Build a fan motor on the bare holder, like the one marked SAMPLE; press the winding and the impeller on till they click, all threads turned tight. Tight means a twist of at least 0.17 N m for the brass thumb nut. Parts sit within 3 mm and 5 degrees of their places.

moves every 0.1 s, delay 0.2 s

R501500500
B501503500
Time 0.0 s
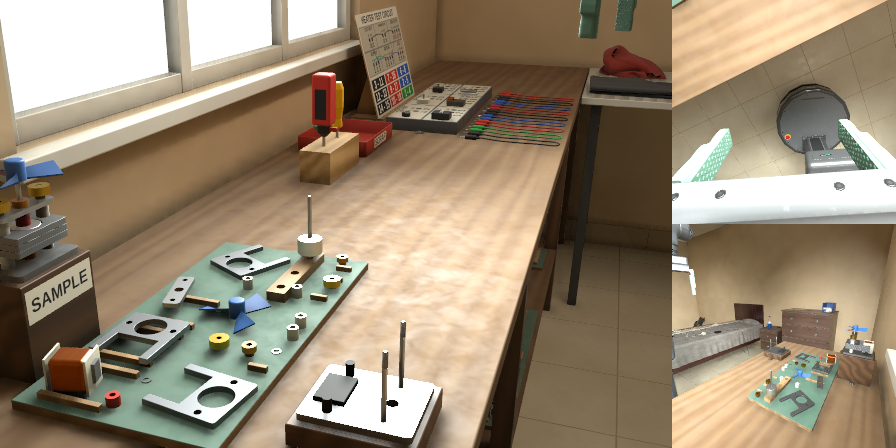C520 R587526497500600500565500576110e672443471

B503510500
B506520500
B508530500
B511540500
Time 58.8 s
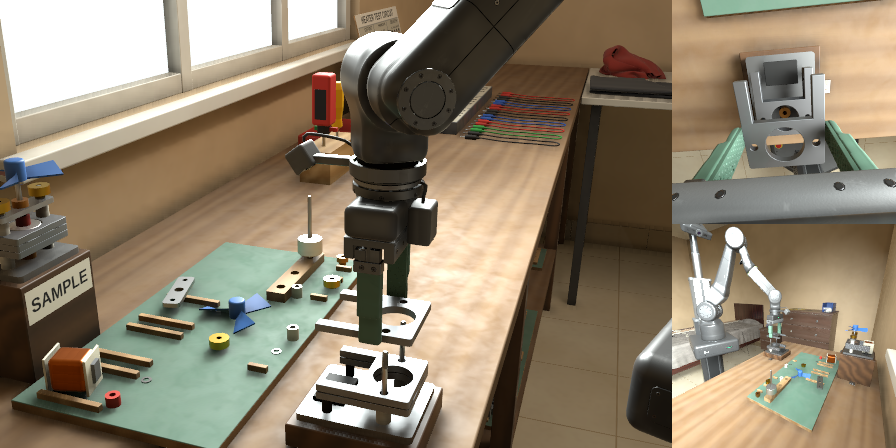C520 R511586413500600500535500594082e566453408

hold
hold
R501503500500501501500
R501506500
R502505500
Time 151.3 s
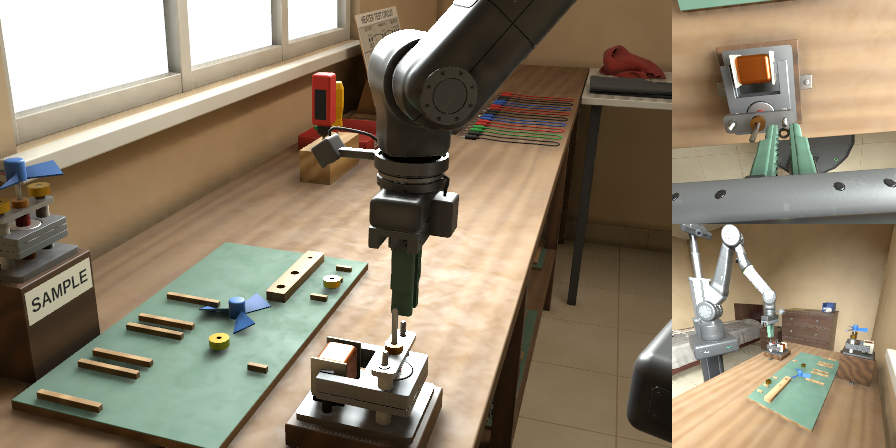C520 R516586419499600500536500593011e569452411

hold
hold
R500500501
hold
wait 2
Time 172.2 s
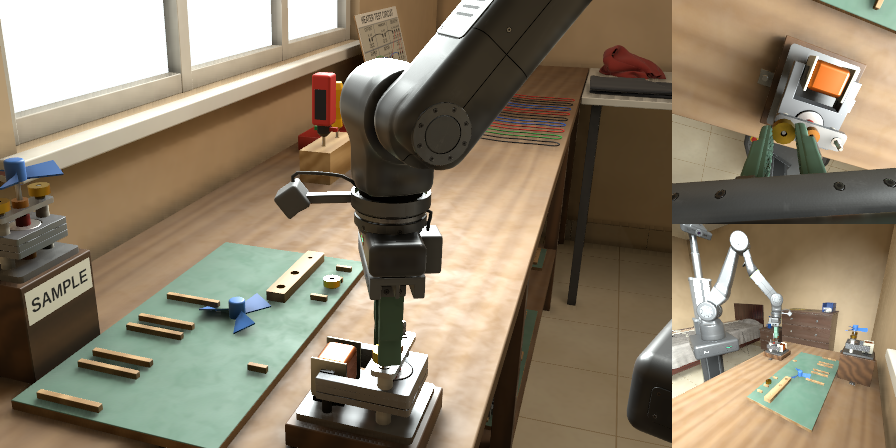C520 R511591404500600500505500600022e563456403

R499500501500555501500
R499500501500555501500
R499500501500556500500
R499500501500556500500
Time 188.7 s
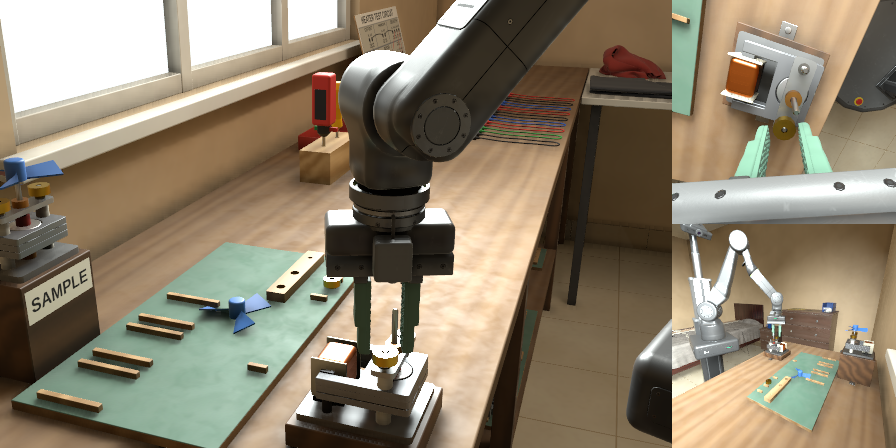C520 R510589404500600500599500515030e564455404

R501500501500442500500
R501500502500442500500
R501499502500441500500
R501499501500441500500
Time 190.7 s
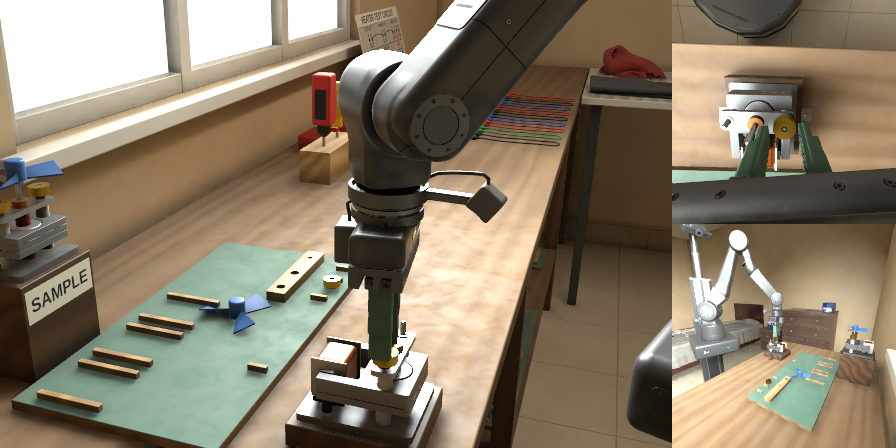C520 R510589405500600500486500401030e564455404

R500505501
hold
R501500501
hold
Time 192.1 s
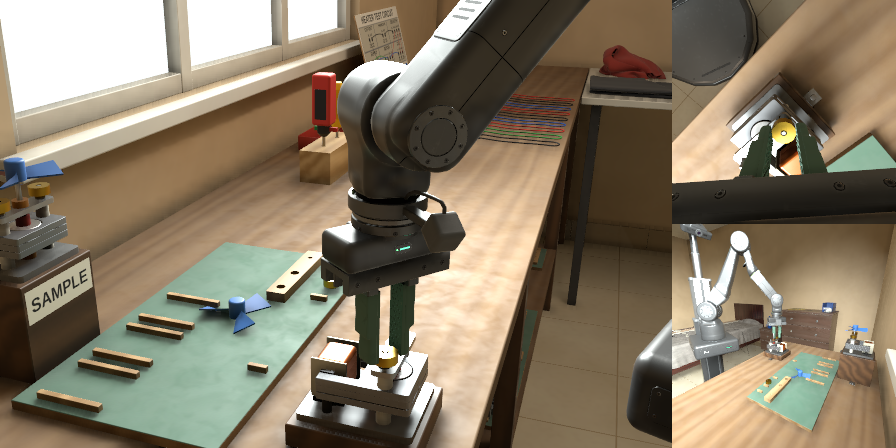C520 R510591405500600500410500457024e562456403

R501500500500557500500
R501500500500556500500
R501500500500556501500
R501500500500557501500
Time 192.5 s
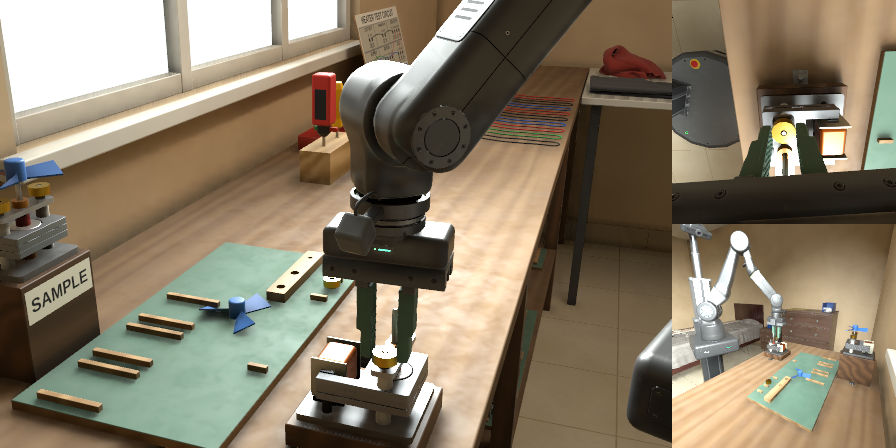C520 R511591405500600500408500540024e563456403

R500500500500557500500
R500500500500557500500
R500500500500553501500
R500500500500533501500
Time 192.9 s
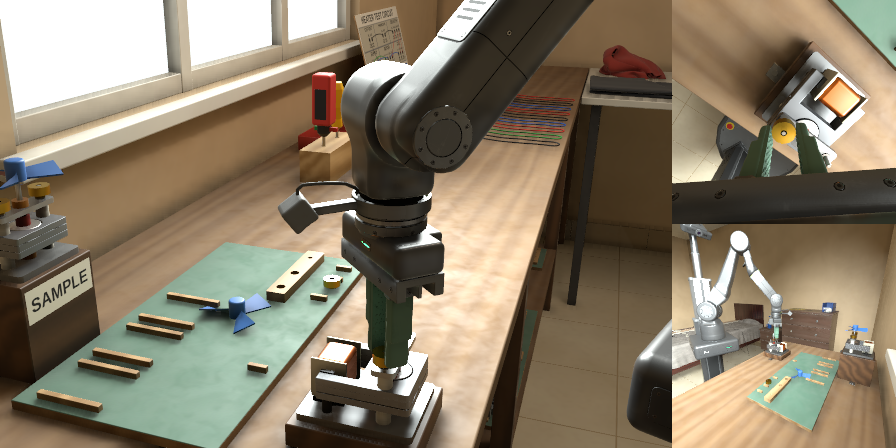C520 R511591405501600500470500595024e563456403

hold
hold
hold
R500500501500513500500
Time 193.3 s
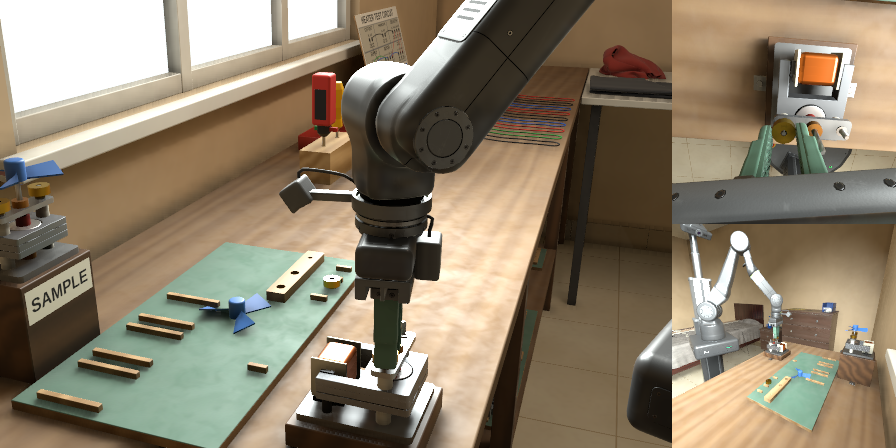C520 R511591404500600500519500598024e563456403

R500500500500525500500
R500500500500529501500
R501500500500529501500
R501500500500529500500
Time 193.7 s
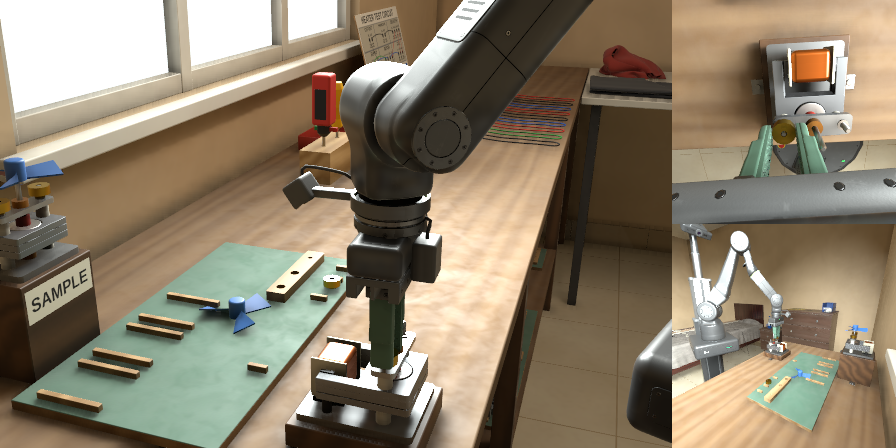C520 R511591404500600500537500593024e563456403

R500500500499529500500
R500500500499529500500
R500500500500529500500
R500500500500530500500
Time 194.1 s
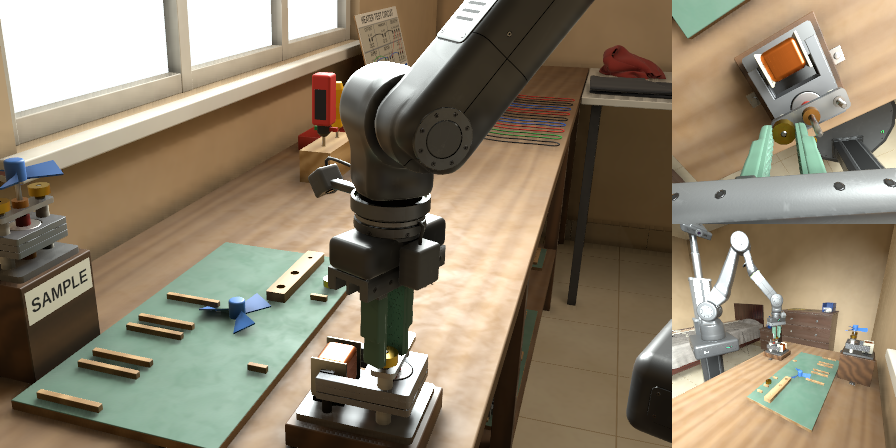C520 R510591404500600500573500568023e563456403

R500500500500528501500
R500500500500518501500
hold
hold
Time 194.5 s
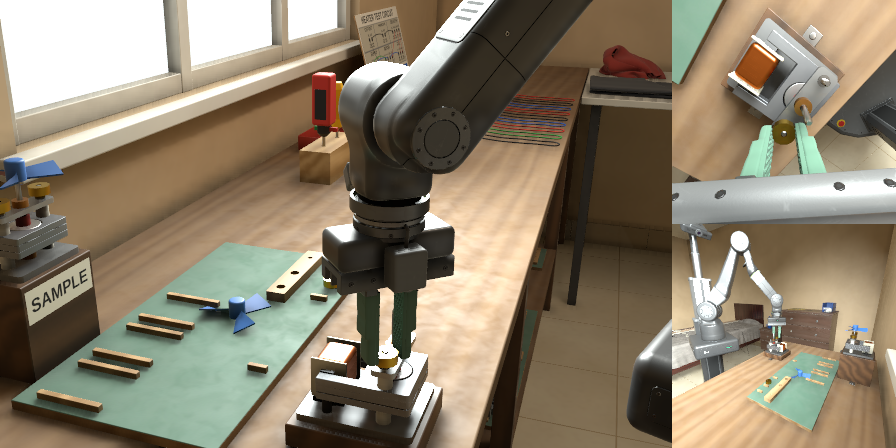C520 R510591404500600500595500533023e563456403

R500500500499501500510
R500500500499501500505
hold
hold
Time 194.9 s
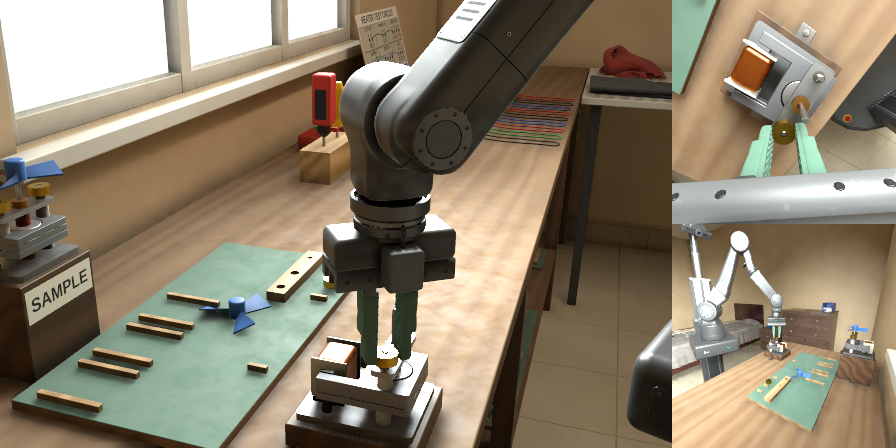C520 R510591404500600500596500527023e563456403

hold
hold
hold
hold
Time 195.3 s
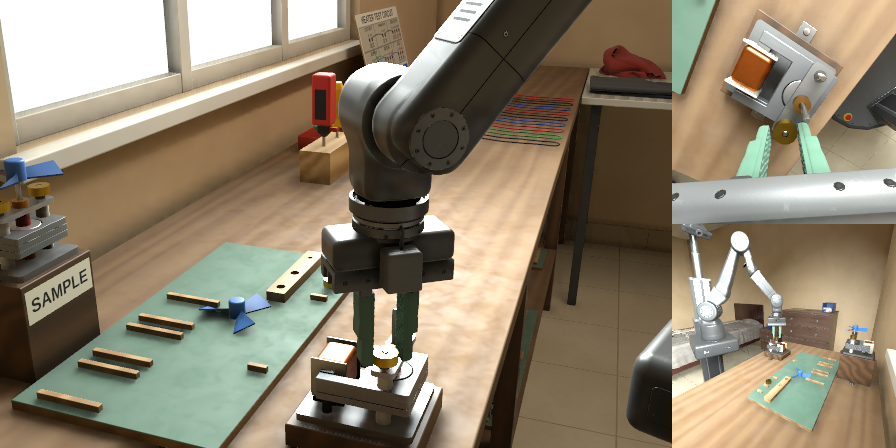C520 R510591404500600500596500527028e562456403

hold
R501487501
R501475502
R500466511500502500500
R498465522500505500506
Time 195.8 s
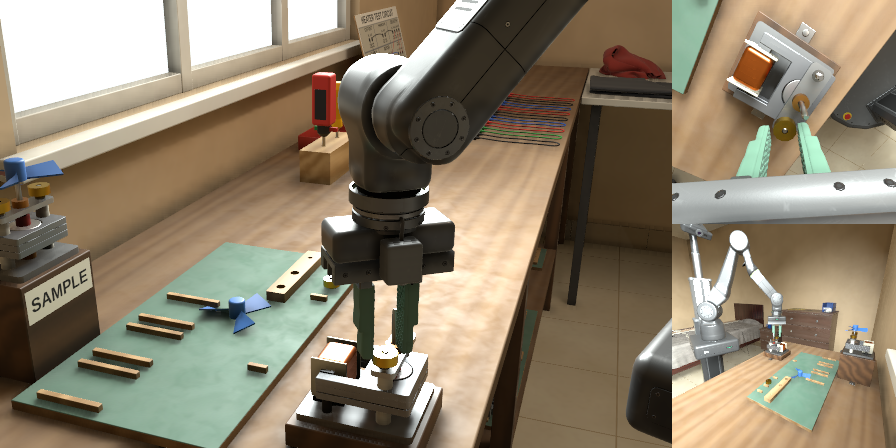C520 R510588404500600500596500527028e564455404

R495475535500508500500
R494489545501511500500
R493499550501512500500
R493504550500512500500
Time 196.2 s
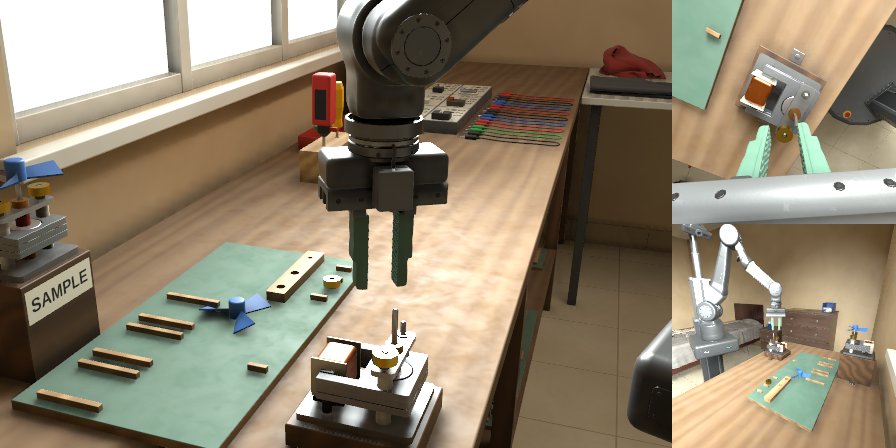C520 R509576416500600499598500518028e573450410

R493507550500511500500
R493509550501511500500
R493512549501511500500
R493513548500511500500
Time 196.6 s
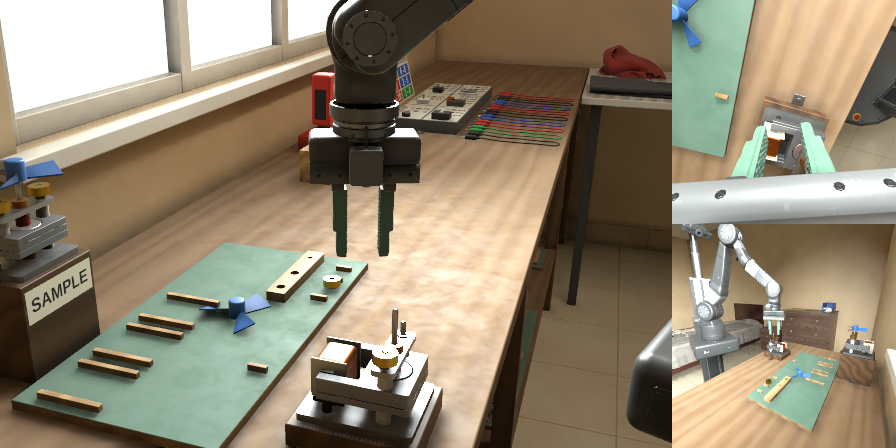C520 R506578437500600499600500500034e568452419

R494515548500511500500
R494516548501511501500
R494517547501511501500
R494518546501511500500
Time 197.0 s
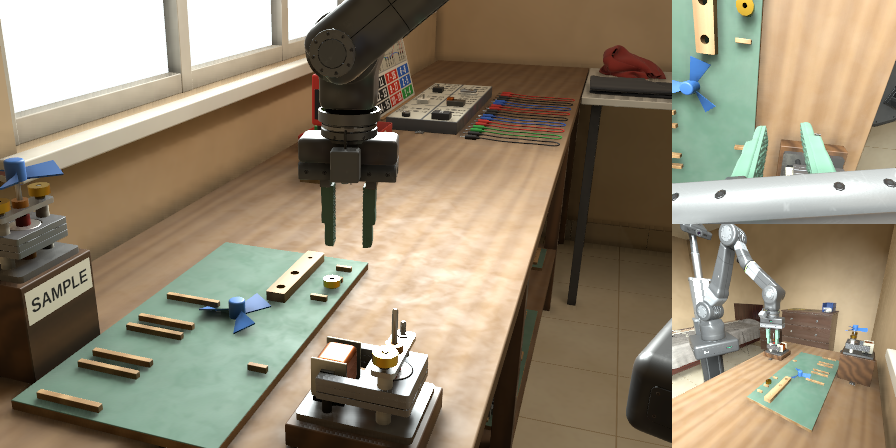C520 R503584458500600499599500483034e560457429

R494520545501511500500
R494522544501510500500
R495526542500510500500
R496528537500509501500
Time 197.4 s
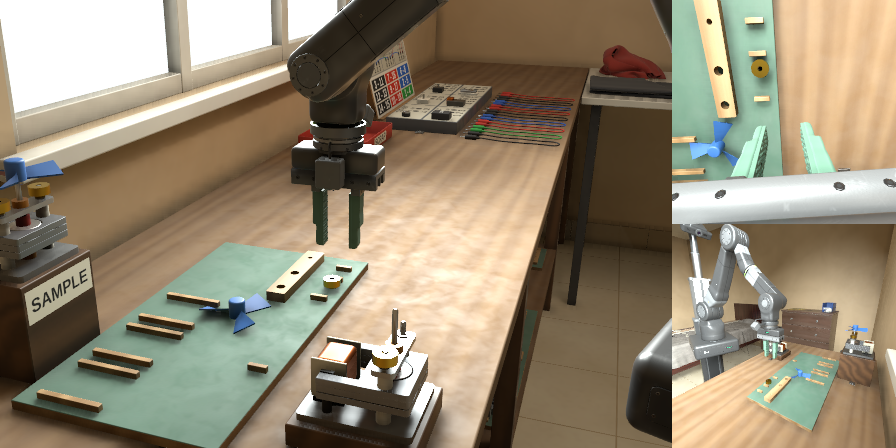C520 R500593479500600500595500467034e552465441

R497524525501506501500
R499516512501503500500
R500508503
hold
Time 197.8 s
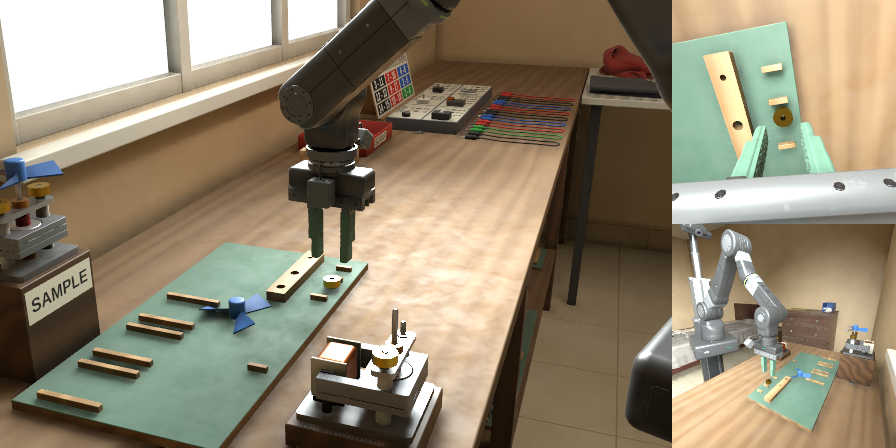C520 R498604492500600500590500457034e544475452

R501499500
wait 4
R501499499
hold
hold
hold
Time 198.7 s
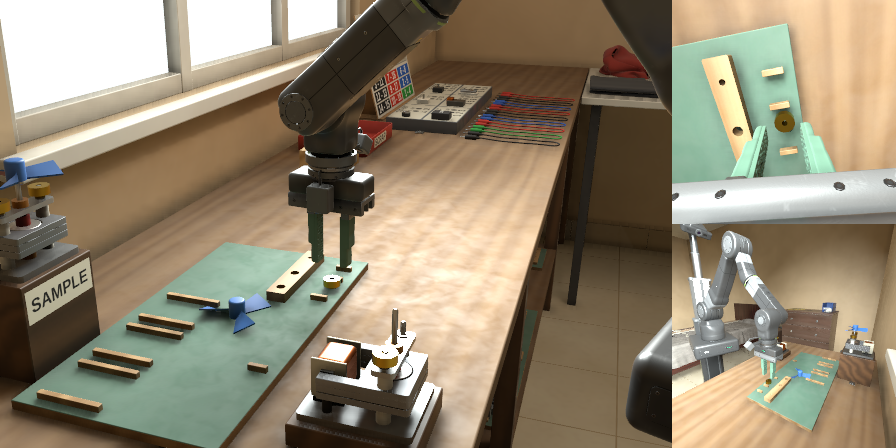C520 R498605493500600500590500457034e543476453

R501511500
R502521500
R502519500
R501510499
R501503499
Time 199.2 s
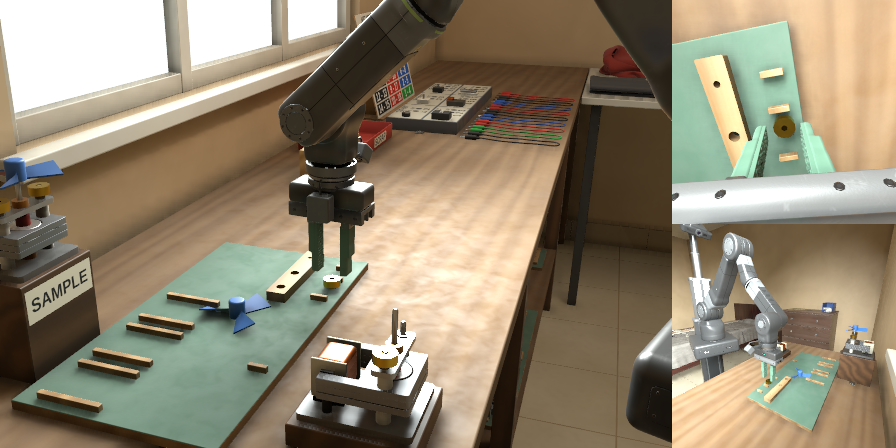C520 R498610493500600500590500457034e541479454

hold
R501500500500500501467
hold
R501499500500500500500
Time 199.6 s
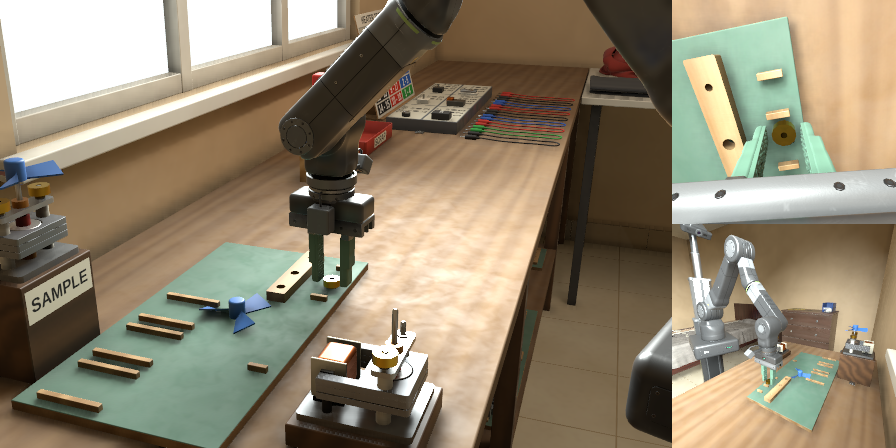C520 R498613493500600500590500457034e540480454

hold
hold
hold
hold
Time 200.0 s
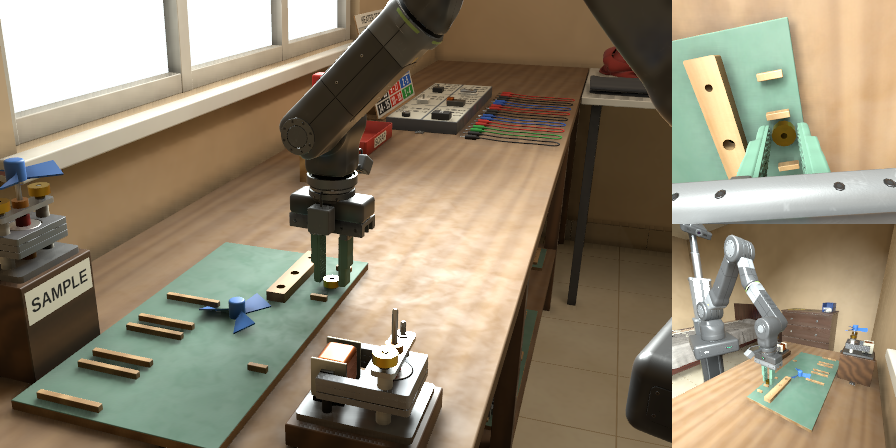C520 R498613493500600500590500457024e540480455

hold
R502489496500498500500
R503479490500494500500
R507473477500486500500
R510474465500477500500
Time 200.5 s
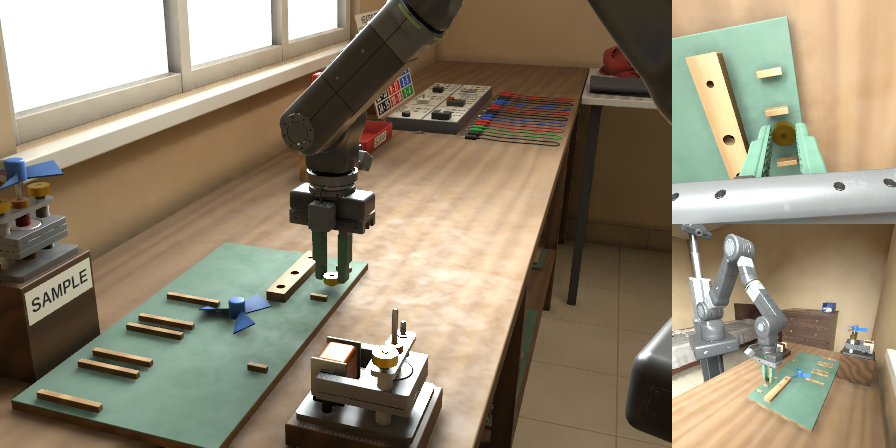C520 R498610492500600500591500459024e540479454

R511476458500473500500
R512479456500472500500
R512481456499471500500
R512482455499470500500
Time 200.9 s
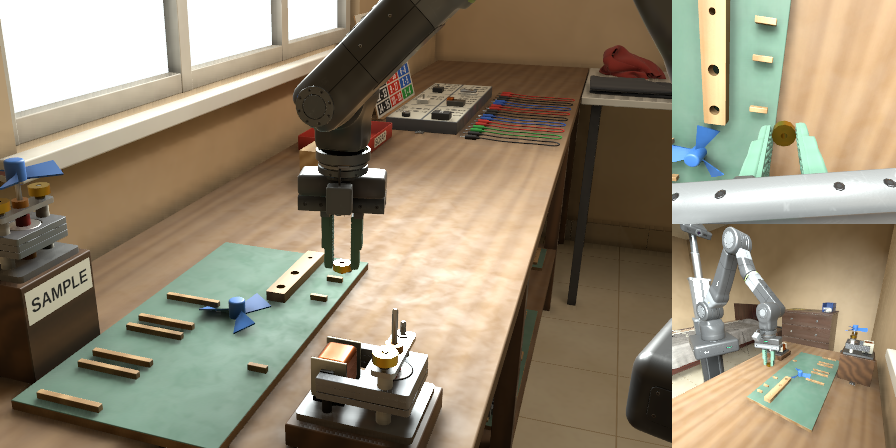C520 R502599476500600501600500492024e547469444

R513483455500471500500
R513483455500471500500
R513484455500470499500
R513485454499470499500
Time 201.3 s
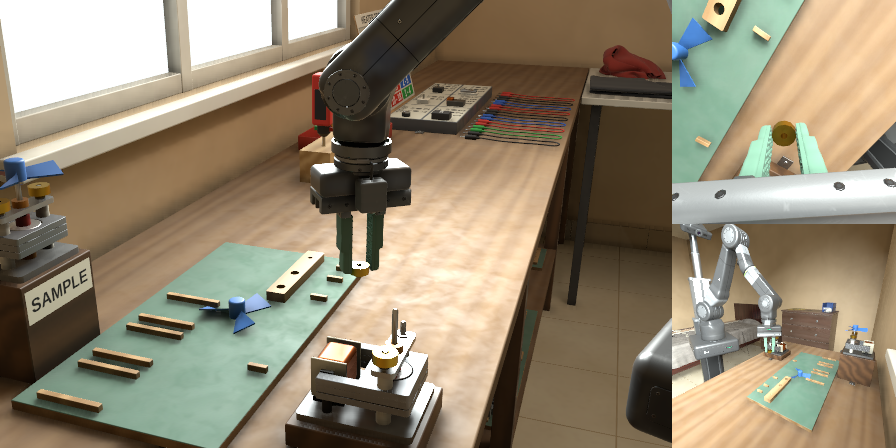C520 R507592457499600501593500536024e555460431

R512485454499470500500
R512486454499470500500
R513489453500470500500
R513492456500472500500
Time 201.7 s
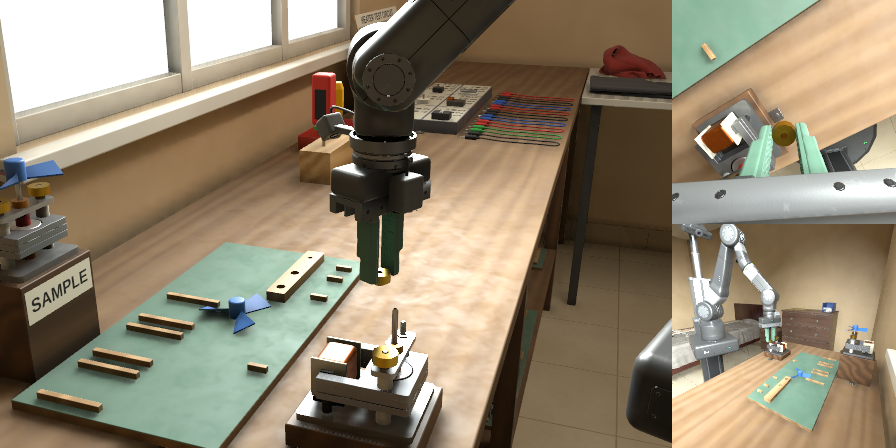C520 R512585436500600500568500574024e564454421

R509497469499480500500
R505503483499489500500
R502504494499495500500
hold
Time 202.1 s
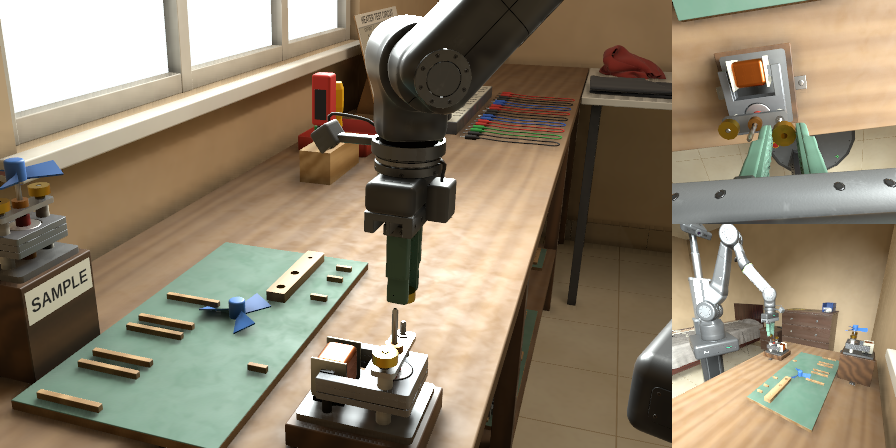C520 R516583420500600500538500593024e571451412

hold
hold
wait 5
R500504501
R500507501
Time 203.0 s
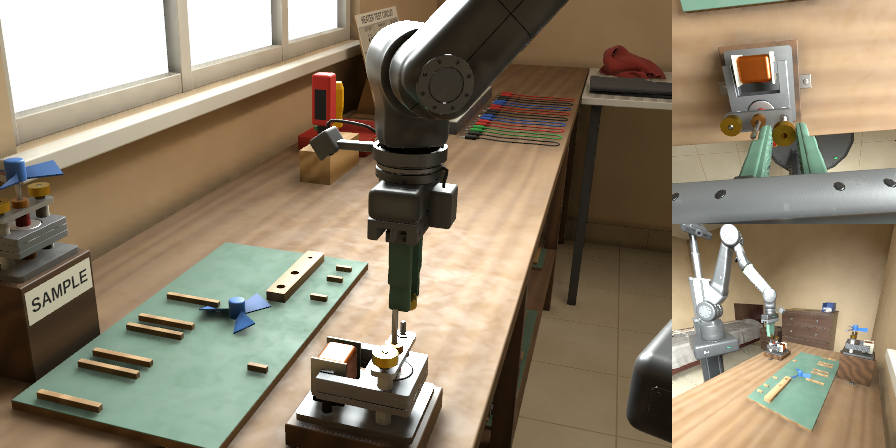C520 R516584419500600500535500594024e571451412

R500507500
R501504500
R501505501
R501507501
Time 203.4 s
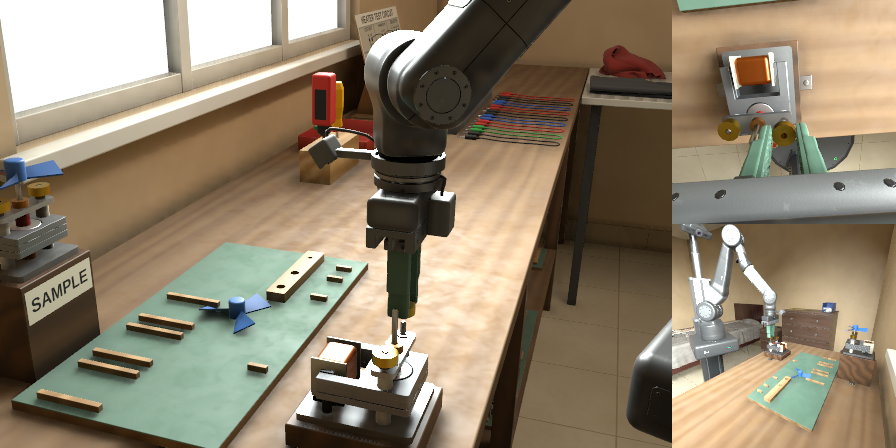C520 R516587419500600500535500594024e568452411

hold
R501501500
hold
hold
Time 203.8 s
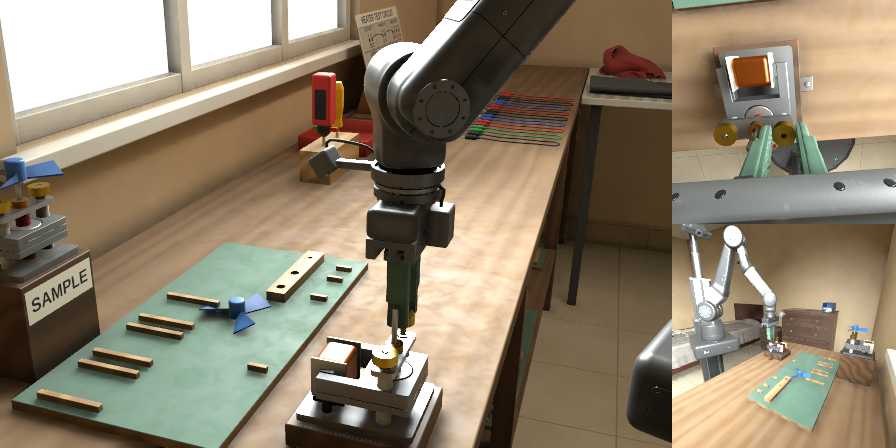C520 R516589419500600500535500594024e566453411

R501500501500477500500
R501500501500455500500
R501499500500447500500
R501499500500446500500
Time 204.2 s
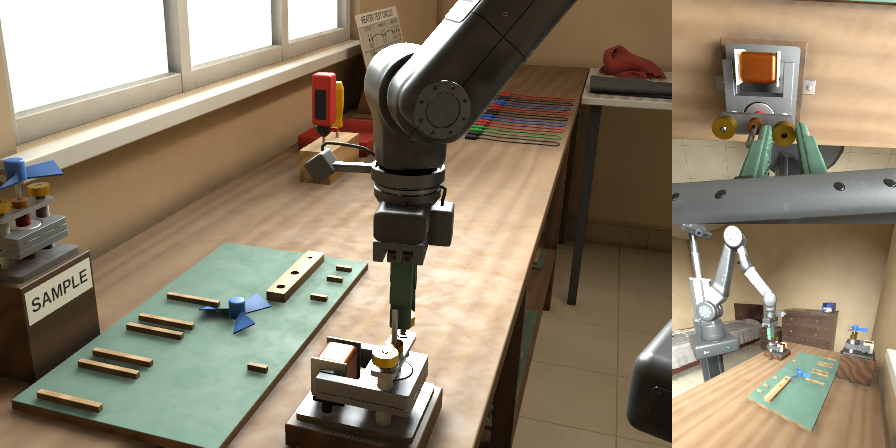C520 R516589419500600500512500599024e566453411

R501500500500446500500
R501500501500446500500
R501500501500445501500
R501500500500445501500
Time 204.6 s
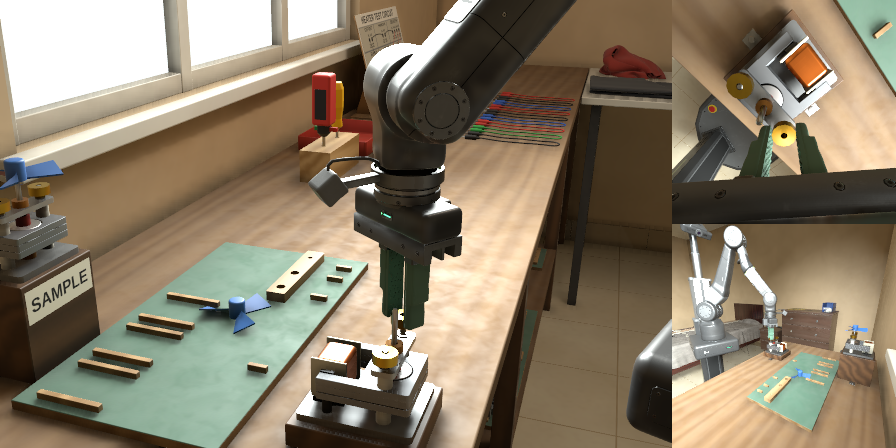C520 R516589419500600500437500577024e566453411

R501499501500446500500
R501499501500446500500
R501500500500446500500
R501500500500449501500
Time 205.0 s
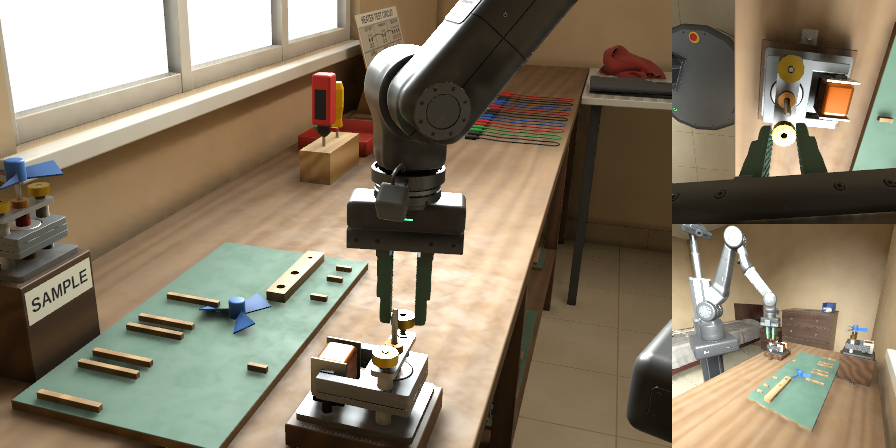C520 R516589419500600500400500506024e566453411

R501502501500468501500
R501503501500493500500
R500503501500521500500
R500501501500543500500
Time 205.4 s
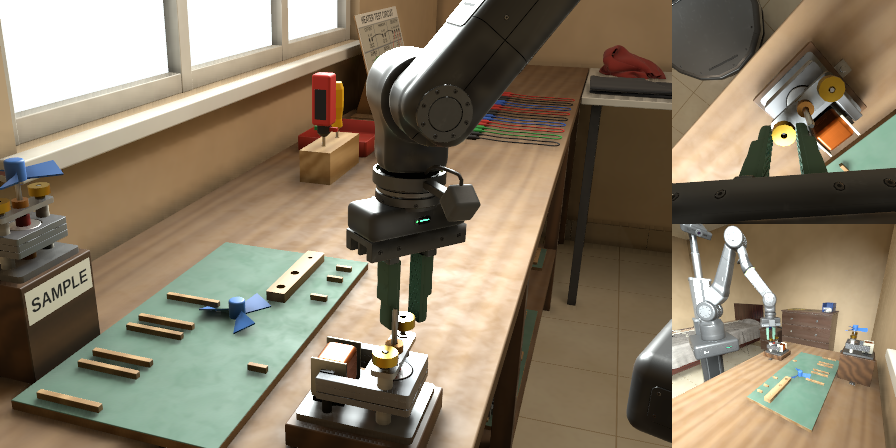C520 R516590419500600500413500450024e566454411

R500501501500553500500
R500501501500555500500
R500501501500555500500
R500501501500555500500
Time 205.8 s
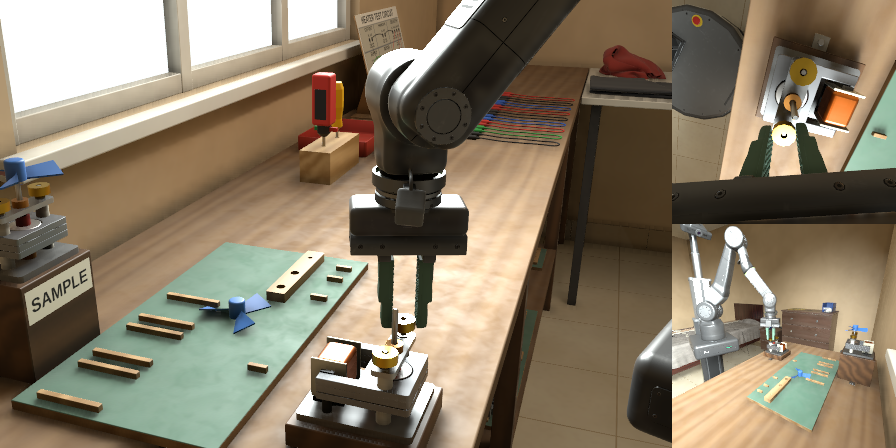C520 R516590419500600500400500510024e565454411

R500501501500555500500
R500501501500556500500
R500501501500556500500
R500501501500555500500
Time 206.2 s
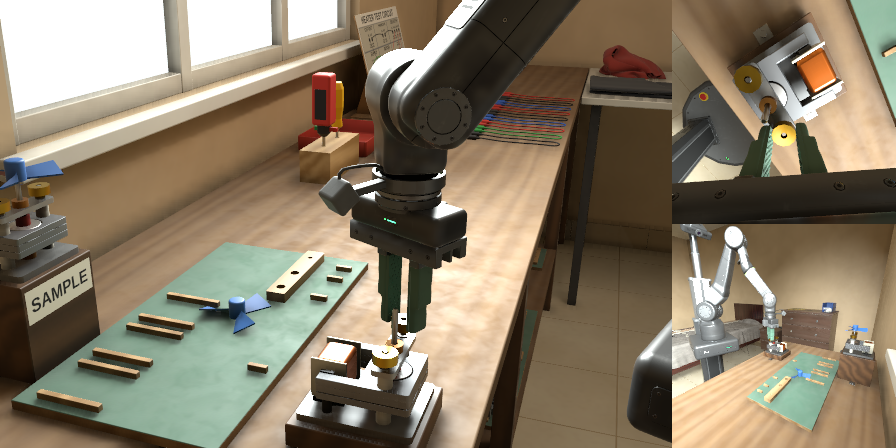C520 R516590419500600500439500579024e565454411

R500501501500555500500
R500501501500555500500
R500501501500555500500
R500501501500555500500
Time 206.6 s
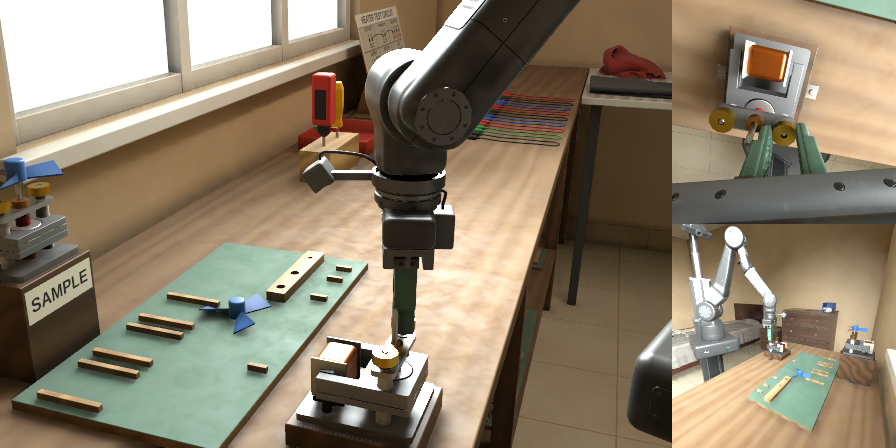C520 R516590419500600500516500599024e565454411

R500501501500556500500
R500501501500556500500
R500501501500555500500
R500501501500555501500
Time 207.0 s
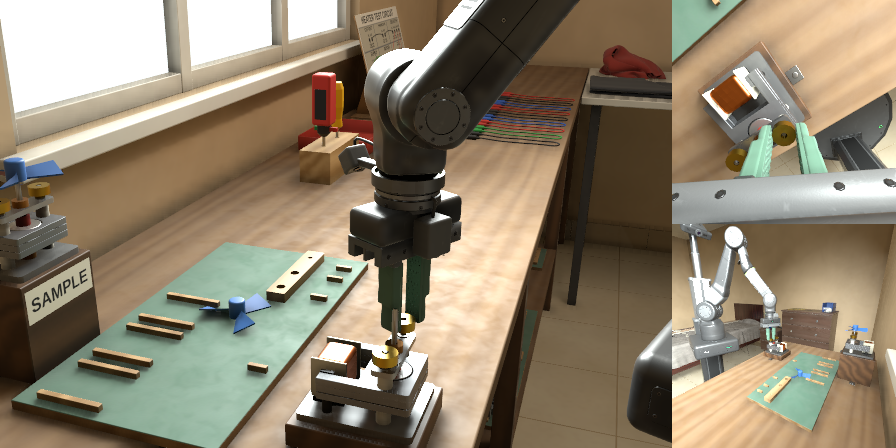C520 R516590419500600500583500556024e565454411

R500501500500555501500
R500501500500555500500
R500501500500555500500
R500501500500556500500
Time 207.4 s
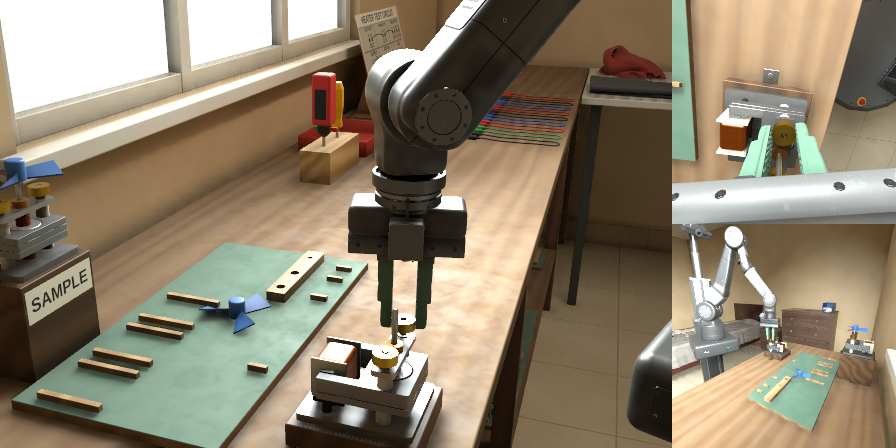C520 R516591419500600500598500478024e565454411

R500501501500556500500
R500501501500551500500
R500501501500532500500
R500501501500513500500
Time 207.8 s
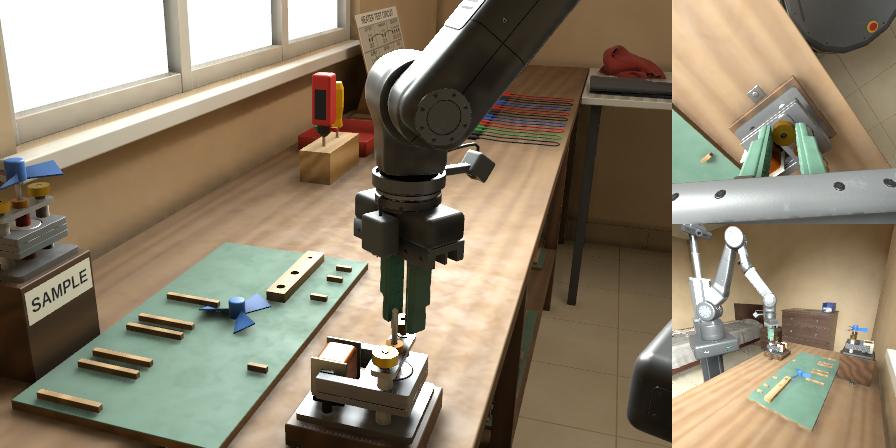C520 R516591419500600500551500414024e565454411

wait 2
R500501501500500500510
R500501501500500500503
R500500501500499500500
R500496501500495501500
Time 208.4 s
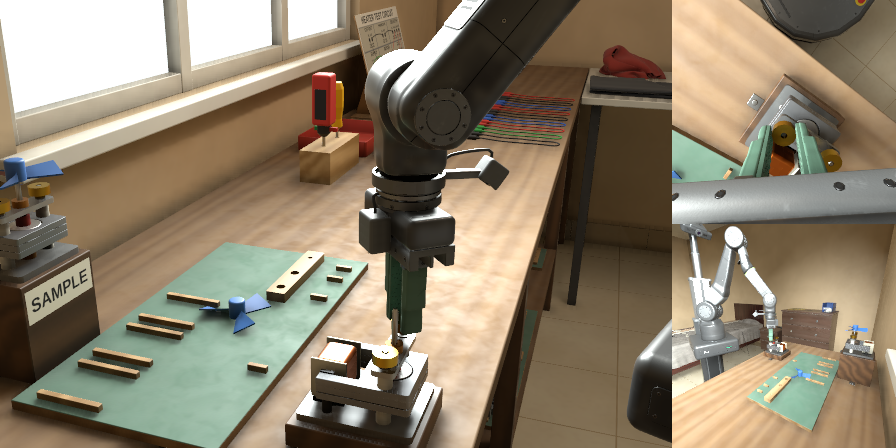C520 R516591419500600500534500406024e565454411

R500491500500487500504
R501492500500470500500
R501497500500453500500
R501499501500446500500
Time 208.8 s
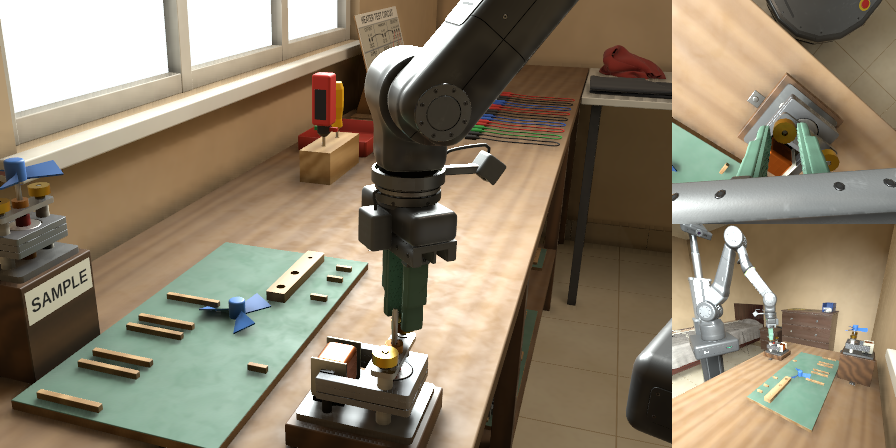C520 R516589419500600500543500410027e566453411

R501499501500444500500
R501500500500444500500
R501500500500444500500
R501500500500444500500
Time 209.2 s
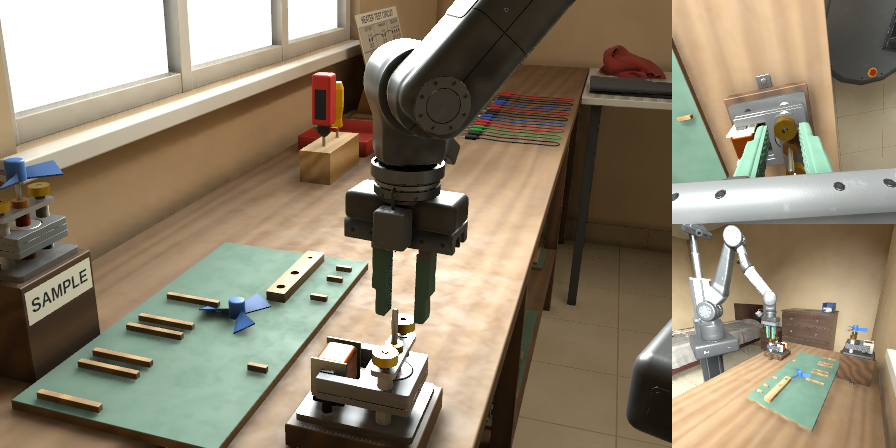C520 R516588420500600500593500464031e567453411

R501499501500444500500
R501499501500444500500
R501499500500444500500
R501500500500444500500
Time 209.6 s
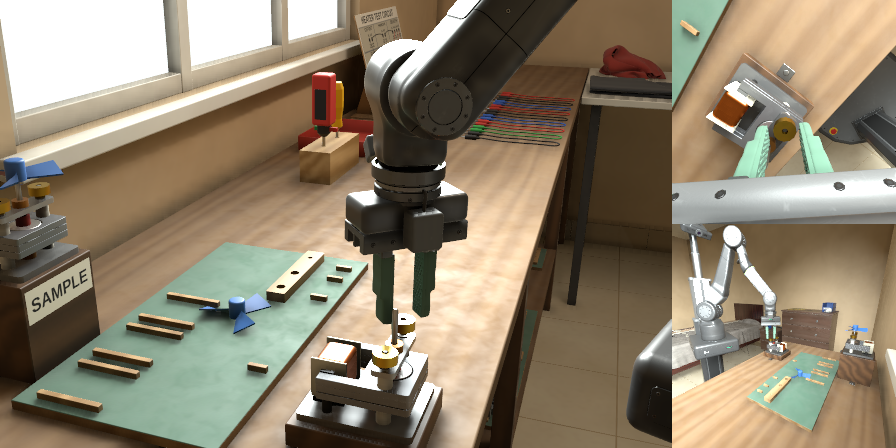C520 R516588419500600500589500546031e567453411

R501500500500444500500
R501500501500444500500
R501499501500444500500
R501499501500444500500
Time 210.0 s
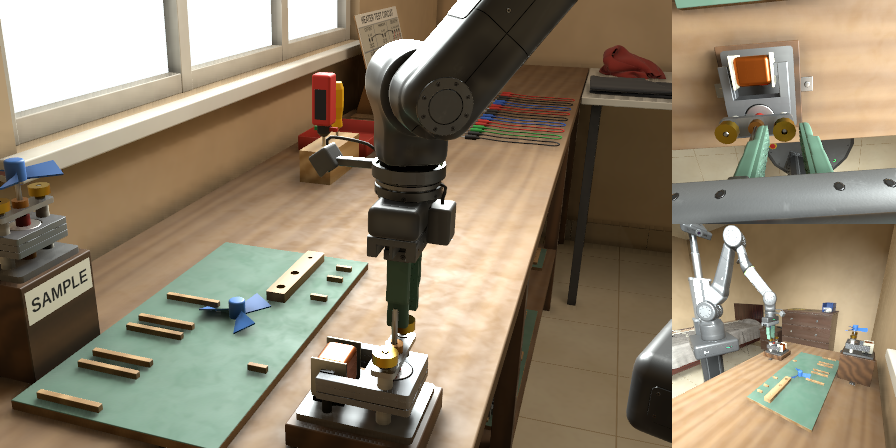C520 R516588419500600500524500597031e567453411

R501499500500444500500
R501500500500445500500
R501500500500445500500
R501500501500444500500
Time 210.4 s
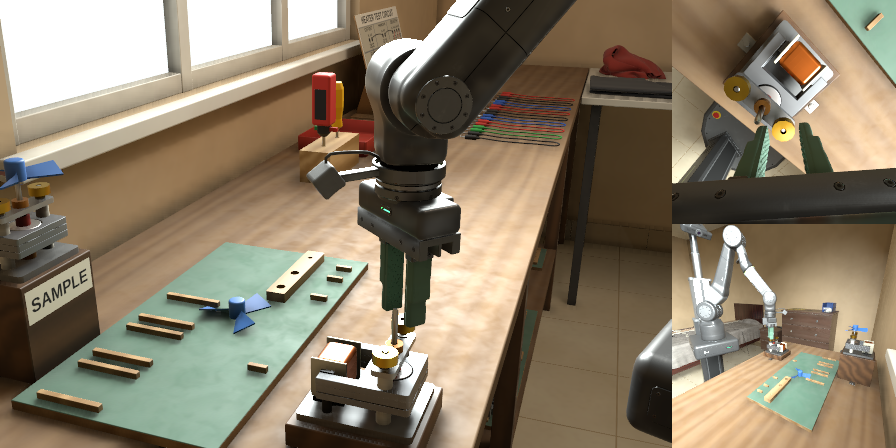C520 R516588419500600500443500582031e567453411

R501500501500447500500
R501504501500467500500
R501507500500489500469
R501505500
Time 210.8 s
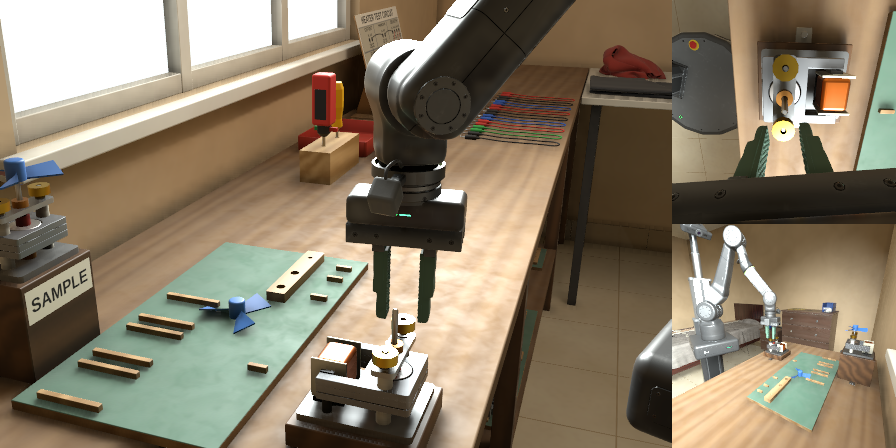C520 R516588419500600500401500515031e567453411

hold
hold
hold
hold
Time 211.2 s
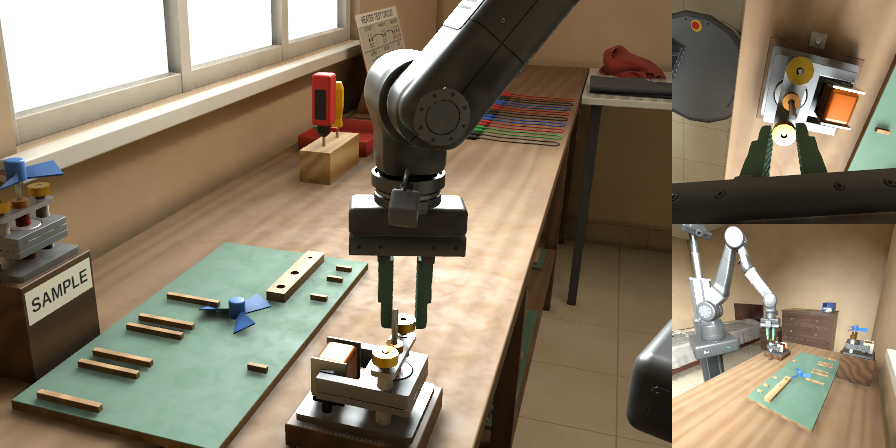C520 R516591419500600500400500505023e565454411

R500499501500524500500
R500499500500548500500
R500499500500556500500
R500499500500557500500
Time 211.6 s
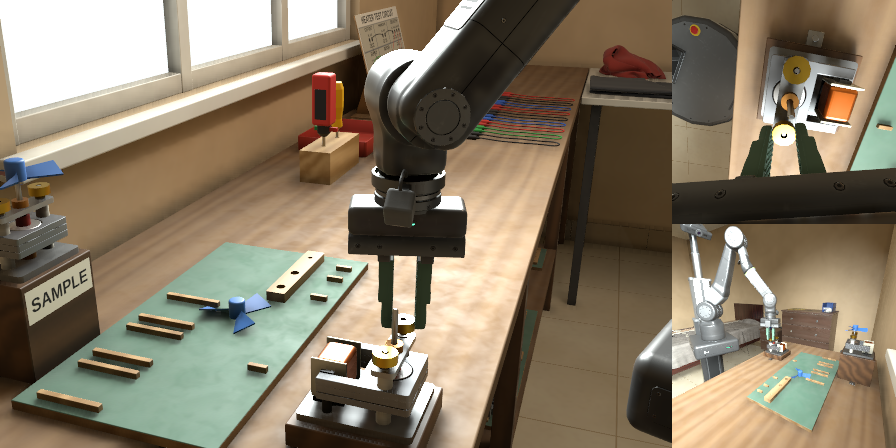C520 R516591419500600500402500519022e565454411

R500499501500558500500
R500499501500558500500
R500499501500558500500
R500499501500557500500
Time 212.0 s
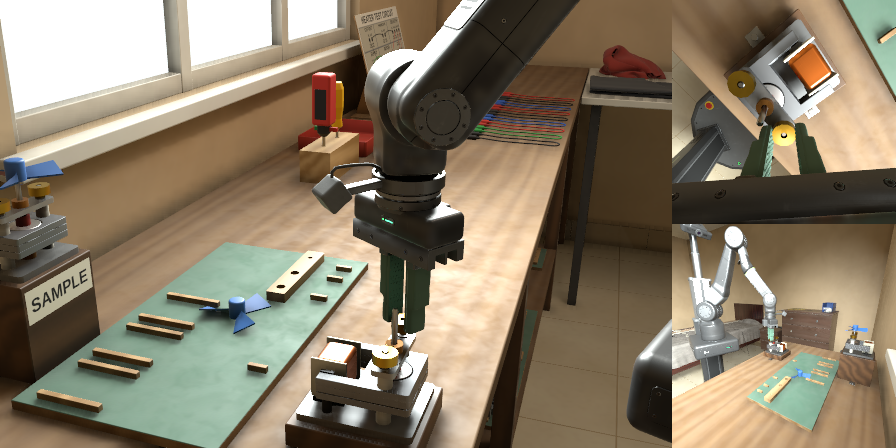C520 R516591419500600500450500586022e565454411

R500499501500557500500
R500499501500558500500
R500499501500558500500
R500499501500557500500
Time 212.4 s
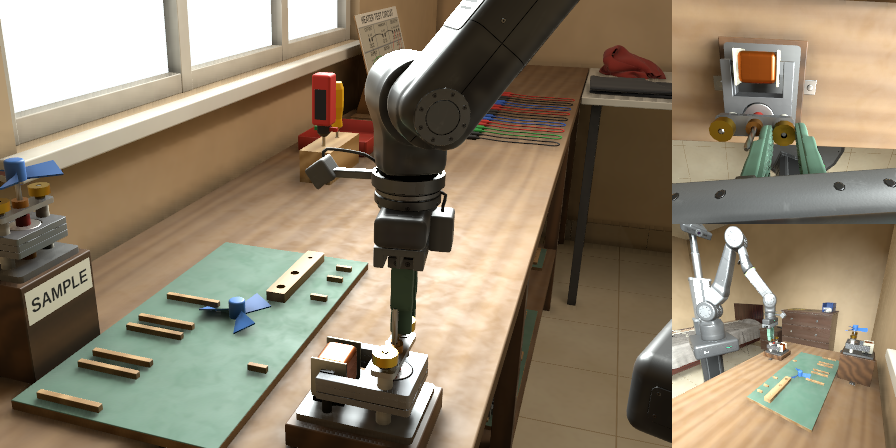C520 R516591419500600500533500594022e565454411

R500499501500557500500
R500499501500558500500
R500499501500558500500
R500499501500557500500
